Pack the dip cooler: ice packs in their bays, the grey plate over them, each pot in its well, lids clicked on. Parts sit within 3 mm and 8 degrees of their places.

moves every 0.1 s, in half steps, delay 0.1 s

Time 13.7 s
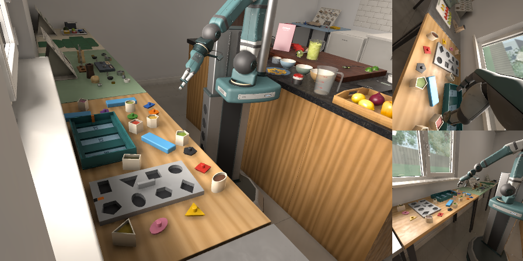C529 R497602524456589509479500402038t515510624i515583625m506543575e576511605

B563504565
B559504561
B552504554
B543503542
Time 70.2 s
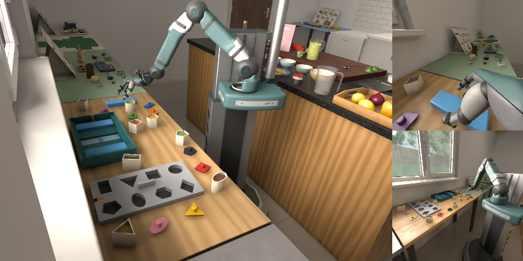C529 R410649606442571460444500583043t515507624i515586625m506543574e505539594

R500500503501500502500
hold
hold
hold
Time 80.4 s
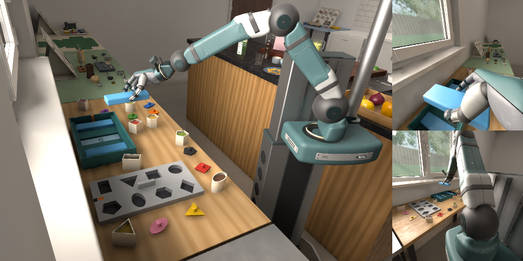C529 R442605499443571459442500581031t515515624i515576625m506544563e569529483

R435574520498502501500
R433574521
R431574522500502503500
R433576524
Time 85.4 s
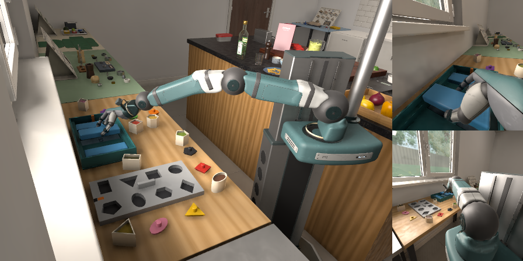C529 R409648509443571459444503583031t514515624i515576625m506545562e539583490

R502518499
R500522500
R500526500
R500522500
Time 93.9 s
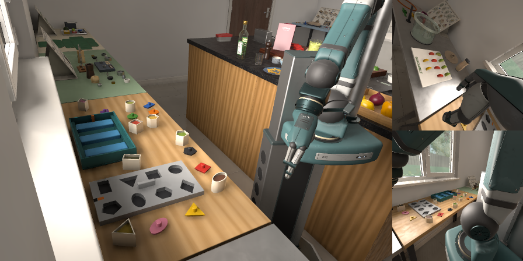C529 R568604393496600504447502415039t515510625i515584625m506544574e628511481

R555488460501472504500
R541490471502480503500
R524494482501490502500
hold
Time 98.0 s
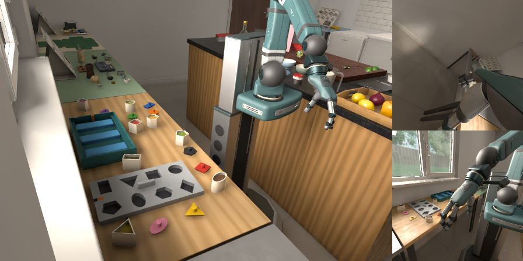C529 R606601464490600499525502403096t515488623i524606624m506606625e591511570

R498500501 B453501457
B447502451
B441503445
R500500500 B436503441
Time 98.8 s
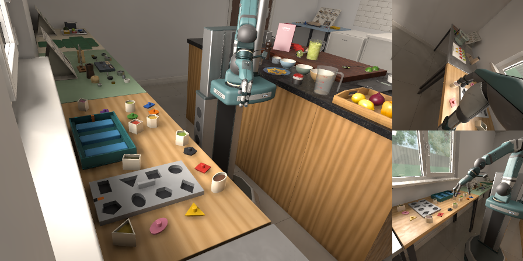C529 R546601503491600502495502400096t515488623i524606624m506606625e565511607

B432504441
B436504446
B441503449
B448503455
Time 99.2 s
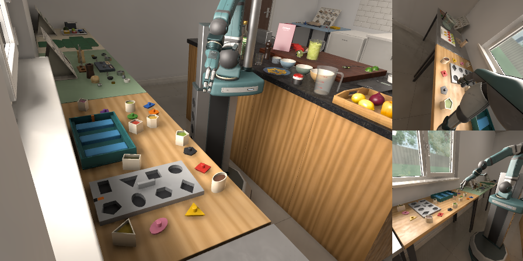C529 R518601534491600504477502403096t515488623i524606624m506606625e554511633

B455502462
B463502469
R502502499 B472502477
B481501485
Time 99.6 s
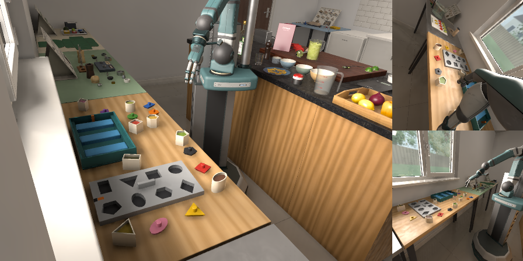C529 R503601556492600505466502406096t515488623i524606624m506606625e550511651

B491501494
R500500497 B499501496
B502501490
B504501480
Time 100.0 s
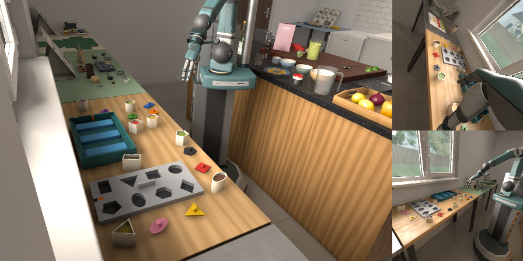C529 R501601560492600505464502407096t515488623i524606624m506606625e549511656

B506501470
R498500501 B507501461
B509501452
B510500445
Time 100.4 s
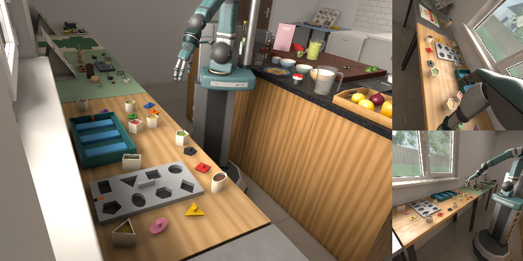C529 R491601562492600506456502410096t515488623i524606624m506606625e549511654

B511500438
B513500432
R498500501 B514500427
B515500421
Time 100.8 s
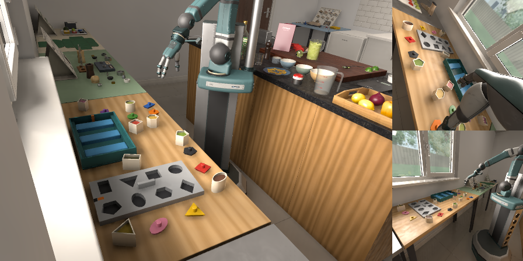C529 R474601568493600507441502420096t515488623i524606624m506606625e548511648

B515500417
B516500414
B516499412
B516499411
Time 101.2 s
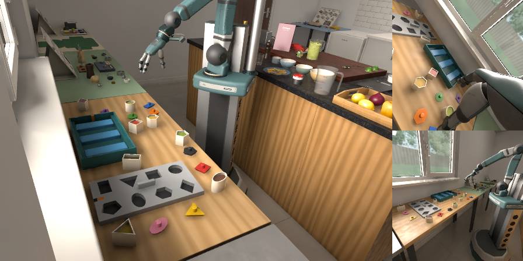C529 R454601580495600508423502436096t515488623i524606624m506606625e544511641

R498500501 B516499413
B516499415
B516499417
B515499421
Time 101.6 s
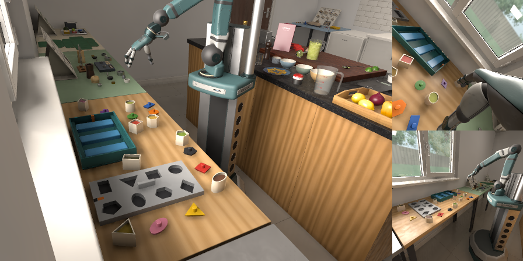C529 R437601597497600509410502456096t515488623i524606624m506606625e539511634

B514500427
B512500433
B511500439
R500500500 B510500447
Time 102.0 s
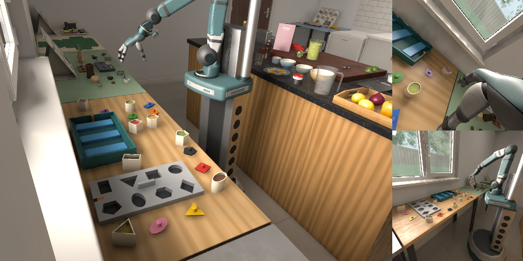C529 R426601614499600510403502475096t515488623i524606624m506606625e534511630

B509500456
B507500464
B505500474
R500498500 B503500484
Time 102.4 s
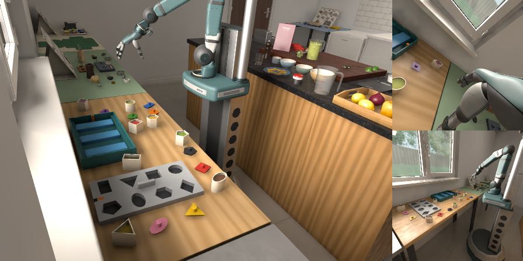C529 R421601626501600510401502487096t515488623i524606624m506606625e530511628

R500500497
R502500499
hold
hold
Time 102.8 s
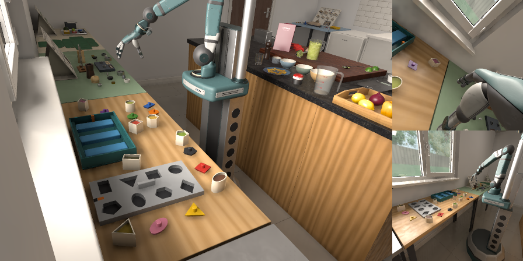C529 R421601627501600509401502489096t515488623i524606624m506606625e529511628

hold
hold
hold
R505504484501492502500t500516501i500488501m500488500
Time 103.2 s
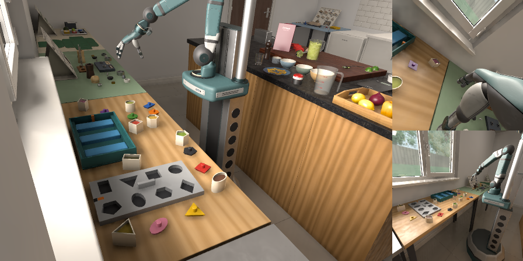C529 R421601627501600509401502489096t515488623i524606624m506606625e529511628

R509508463503484500500
R516512438506474501500t500513500i500488500m500488500
R519516420506468501500t500511500i500489500m500488500
R525518411506464501500t500513500i500488500m500488500
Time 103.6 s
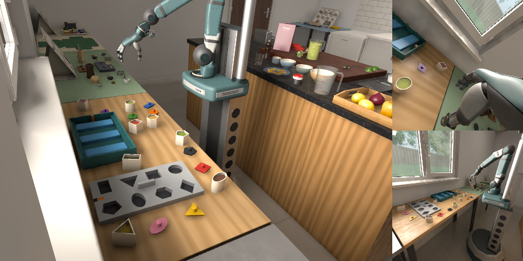C529 R423603618498599513403502475073t515504624i523592625m506593625e530511629

R525520408505462504500t500514500i500488500m500488500
R524520406505462504500t500511500i500489500m500488500
R526520405505462504500t500509500i500488500m500488500
R527520404505462504500t500509500i500488500m500488500
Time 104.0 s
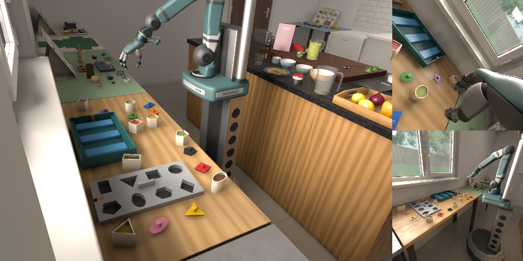C529 R427607600492598517414502450043t515519624i523577626m506577625e528511631

R528520401504462505500t500500499i500499500m500499500
R528520398504462505500t501507498i500496499m500496499
R530520397504462505500t500500499m500499500
R533520395502462506500t500508499i500493499m500494499
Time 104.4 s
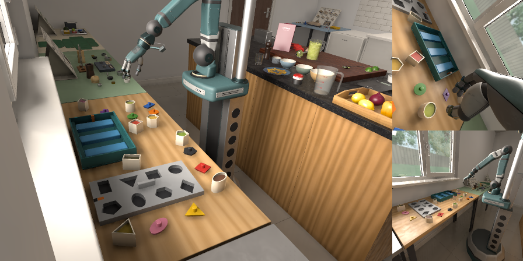C529 R432612581484597518431502428029t516526623i524569625m506570625e523510630

R534522393502462506500t501512498i499492499m500493498
R535522391503462508500t500500501i500500501m500498500
R534522389503462508500t500499500i500501500m500499500
R534524386502464509500t499494502i501504501m500502502
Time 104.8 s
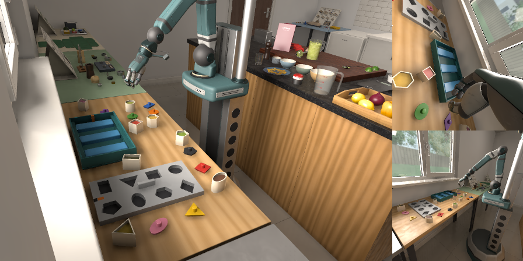C529 R437616559475596515454502411018t516531623i523564625m506565624e514510625

R537524384500464507500m500501501
R538524385500466507500
R537524387499468508500
R535524388499468508500
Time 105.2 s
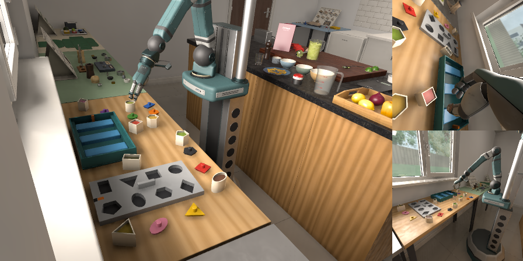C529 R443621536466594510478502403024t515527624i524566625m506566625e506512614

R535524388499470508500
R536524389497472510500
R536524389497474510500
R535524391497474510500
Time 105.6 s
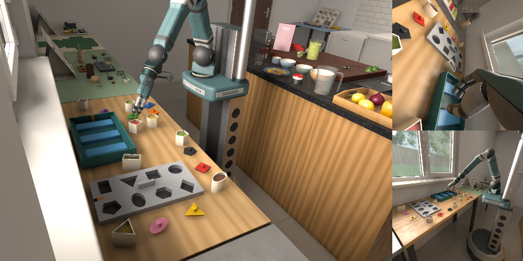C529 R449626512459591502498501400024t515527624i524566626m506566625e501517599

R535526391497476510500
R533524392496478508500
R532524390496480508500
R532524390496480508500
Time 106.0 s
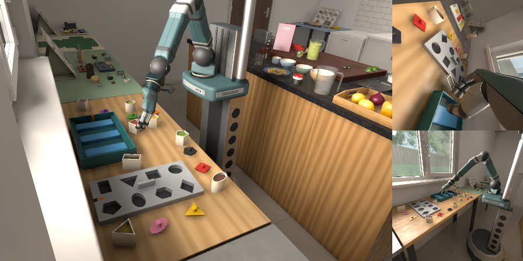C529 R454631489453588494515501401024t515527624i524566626m506566625e498525584

R535524391497480510500
R533524392496480508500
R533524392494482509500
R533524392494484509500
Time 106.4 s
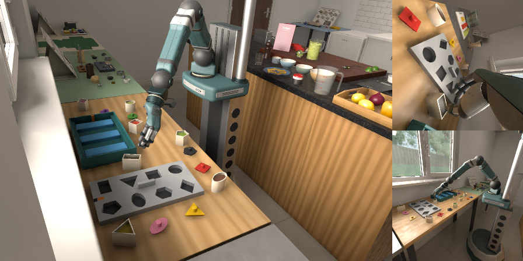C529 R460636466449585486529501404024t515527624i524566626m506566625e498536570

R532524393494484509500
R530526394494484509500
R530528401493486508500
R523528425495490506500
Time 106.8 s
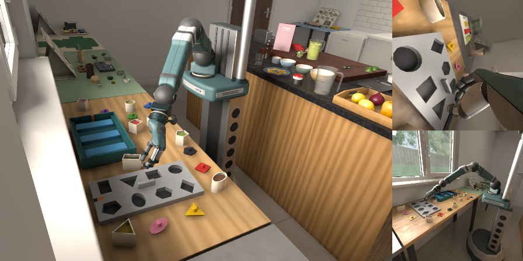C529 R465642443446581478540501408024t515527624i524566626m506566625e499552557

R518524451495494504500
R509514476
R504504492498498501500
hold
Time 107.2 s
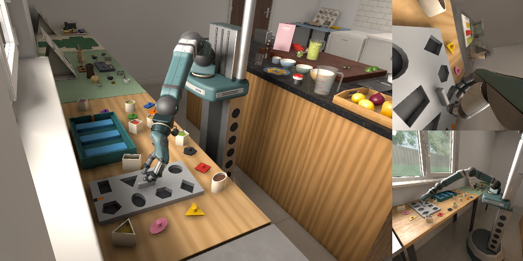C529 R468646434445580474543500410024t515527624i524566626m506566625e500564551

R503500500
hold
R500500500
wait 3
R498514501
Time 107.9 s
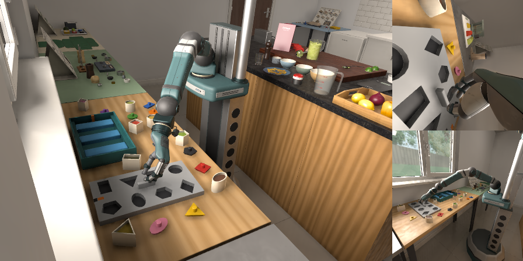C529 R468646434445579474544500410024t515527624i524566626m506566625e500564550

R497528502t500506500i500495500m500495500
R498534501
R500530500i500494500m500495500
R500518500t500505500i500494500m500495500
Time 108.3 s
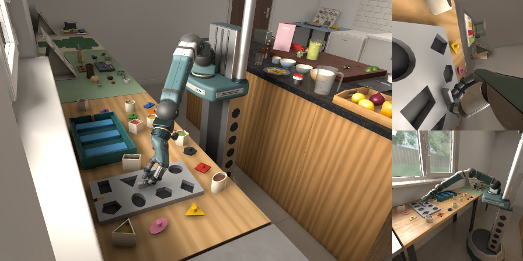C529 R468651434445579474544500410016t515531624i524563626m506562626e499567550

Rt500504500i500494500m500495500
Rt500504500i500494500m500495500
Rt500504499i499497499m500498499
Rt501511496i499496497m500496497
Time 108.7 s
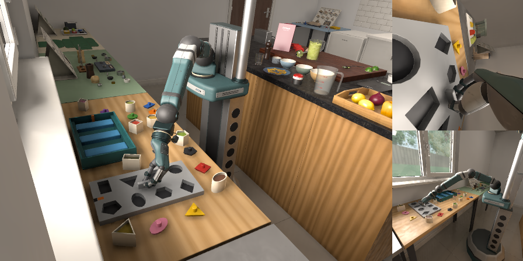C529 R468653434445579473544500410009t515534625i524558626m506558626e499568549

Rt502517494i498493497m500494496
Rt501512496i499495498m500495498
R501496502
R503480500i499494498m499495498
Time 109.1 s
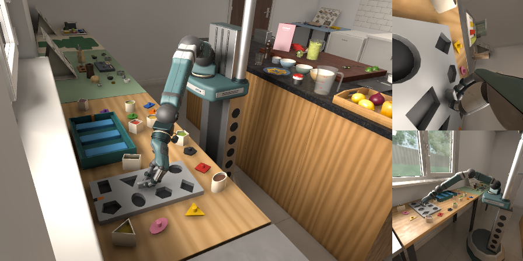C529 R468653434445579474544500410007t515535624i524558625m507558625e499568549

R501456502
R496426508t501512496
R491412522500502500500t501513495i498493497m500494496
R479420549500506500500t502515494i498492497m500493496
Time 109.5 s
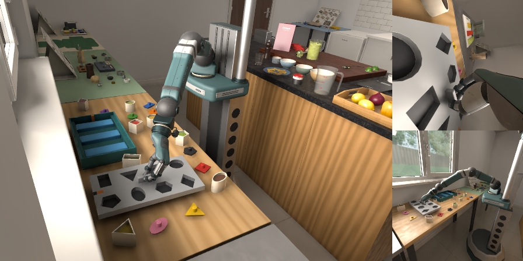C529 R468645435445579474544500410007t515535624i524558626m506558625e500563551

R470442576500508500500t502516494
R460460593500510500500
R458468597502510499500t501515495
R457472598502510499500
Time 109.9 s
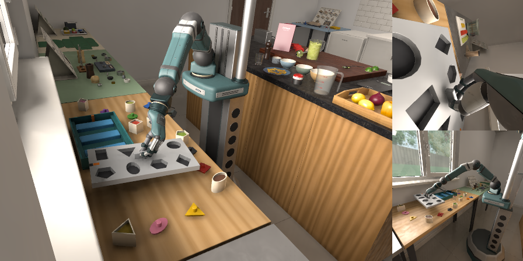C529 R463632449444579476539499408007t516536624i523558625m507558625e499545562

R458474597502512499500
R457474598502512499500
R455474600501512502500
R457474598501512502500
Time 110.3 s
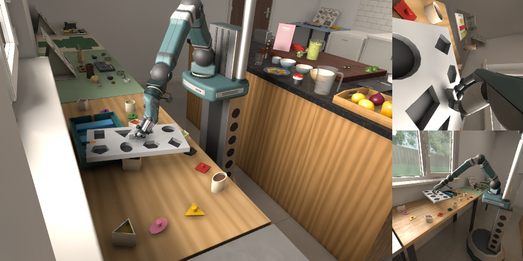C529 R455626470442579480531499405007t516536624i523558625m507558625e498532575

R457474598502514499500
R455474600502516499500
R455474600502516499500
R455474600501516502500
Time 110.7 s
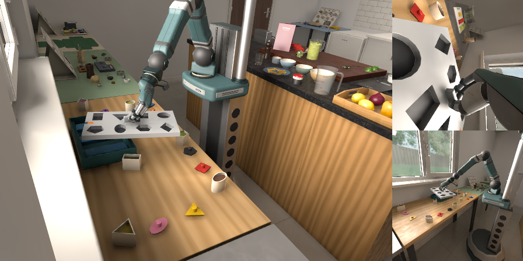C529 R447621491441579486522499403007t516536624i523558625m507558625e499522588

R457474598501516502500
R455474600502518499500
R455472600502518499500
R455474600500518500500
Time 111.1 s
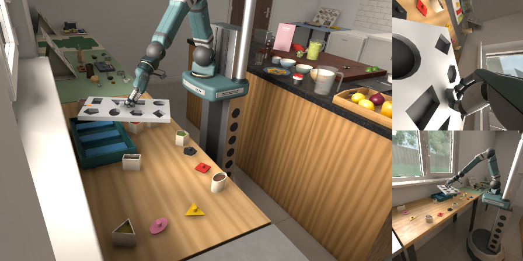C529 R439615512440579493511499401007t516536624i523558625m507558625e501516602

R455474600500520500500
R455474600502520499500
R455472600503522500500
R454472601501522502500
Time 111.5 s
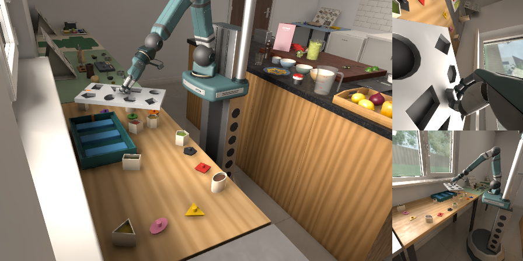C529 R431610533439580502497499400007t516536624i523558625m507558625e506512614

R455474602500524500500
R455474602502524499500
R454472601503524500500
R452474602501526502500
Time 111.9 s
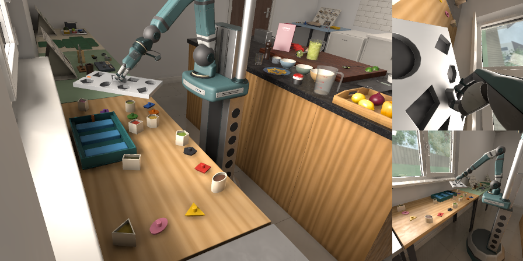C529 R423604554441580512480500402007t516536624i523558625m507558625e512511623

R454474601500526500500
R454472601500526500500
R457474596503526500500
R467480578503520500500
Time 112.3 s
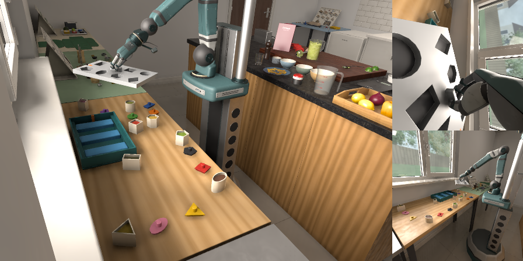C529 R414599574444580522463499407007t516536624i523558625m507558625e518510628

R475484557501514502500
R483490531501508502500
R492496513
hold
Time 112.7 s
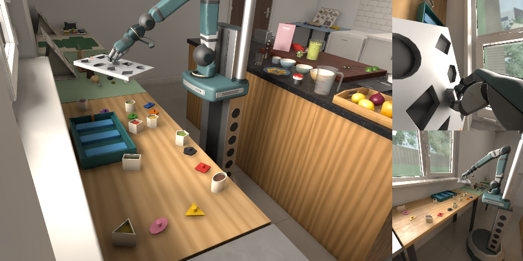C529 R410596586446579528453500412007t516536624i523558625m507558625e520510629

hold
hold
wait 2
R500498503
hold
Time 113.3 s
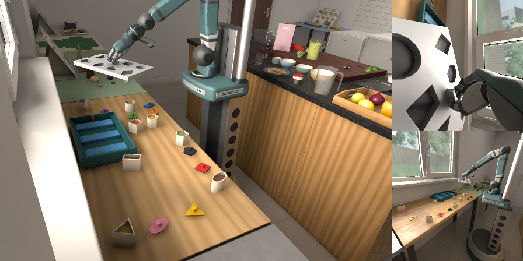C529 R409596587446579529453500412007t516536624i523558625m507558625e520510629

hold
R502500499
hold
R500498500 B500500501
Rt500515495i499492497m499494498 B499500506
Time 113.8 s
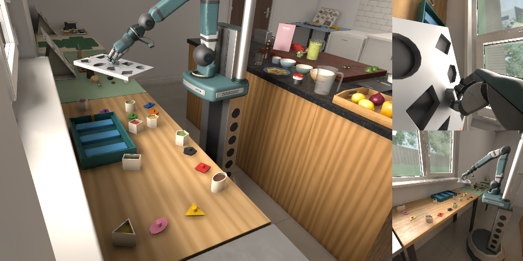C529 R409596587446579529453500412007t516536624i523558625m507558625e520510629

R500498500 B497500514
B495500523
B493500530
R502498499 B492500537
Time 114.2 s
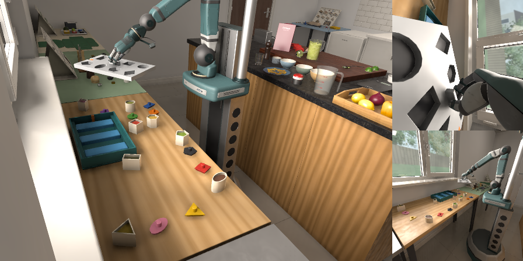C529 R412596583445579527456500410007t515536624i524558625m506558625e521510629

B491500544
B490499551
B488499557
B487499562
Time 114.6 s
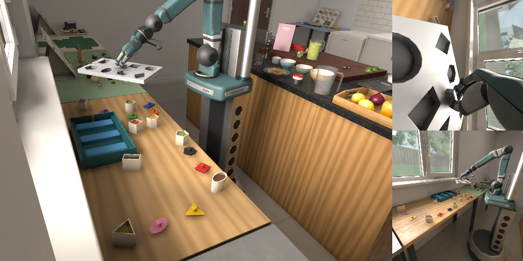C529 R423596570442579520468500405007t515536624i524558625m506558625e525510630

R503498500 B486499566
B485499571
R502498499500500500500 B484499575
B483499579
